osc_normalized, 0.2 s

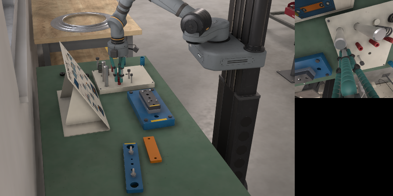R 479 -161 56, 0 1 -100, 57 -82 -1, 15. Base. Camera 685 1518 879, -18 -86 -48, -98 20 1

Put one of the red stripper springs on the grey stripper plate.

[0.002, -0.002, 0.001, 0.000, 0.000, 0.000, 0.84, 0.000, 0.000, 0.000]
